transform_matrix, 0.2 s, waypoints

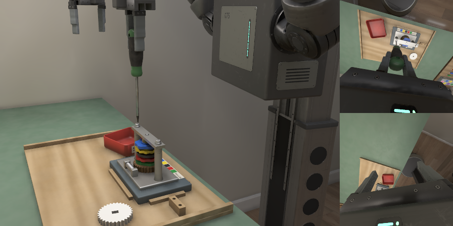R 530 -240 1168, 0 0 -100, -71 -70 0, 110. L 453 158 1158, 0 0 -100, -19 98 0, 31. Camera 589 906 1239, -26 -92 -30, -96 27 0
right matrix: 0.702 -0.712 0.000 0.530 -0.712 -0.702 0.004 -0.240 -0.003 -0.003 -1.000 1.168; gripper: 0.110
left matrix: -0.981 -0.194 -0.003 0.453 -0.194 0.981 -0.004 0.158 0.003 -0.004 -1.000 1.158; gripper: 0.031

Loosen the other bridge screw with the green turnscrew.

left matrix: -0.981 -0.195 -0.002 0.453 -0.195 0.981 -0.004 0.159 0.003 -0.003 -1.000 1.157; gripper: 0.022
